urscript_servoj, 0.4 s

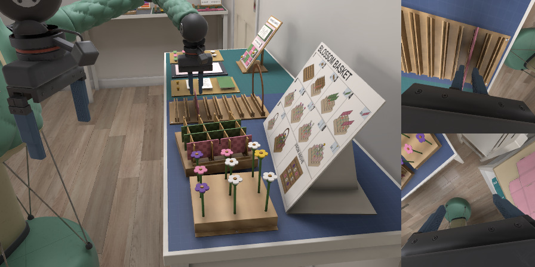R joints -21 131 29 114 125 -77 38, 645 -361 267, 0 0 -100, 0 -100 0, 110. L joints 118 58 -117 118 101 -80 -13, 671 293 80, 0 0 -100, -94 -35 0, 19. Torso joints 488. Camera 984 -756 516, -24 84 -48, 96 26 -3
servoj([-0.3644, 2.2785, 0.5113, 1.9960, 2.1900, -1.3467, 0.6660]) # right
rq_move(0) # right
servoj([2.0518, 1.0096, -2.0422, 2.0655, 1.7622, -1.4003, -0.2307]) # left
rq_move(211) # left
set_torso([0.488])

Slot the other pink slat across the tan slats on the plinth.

servoj([2.0428, 1.0062, -2.0430, 2.0650, 1.7554, -1.3936, -0.2270]) # left
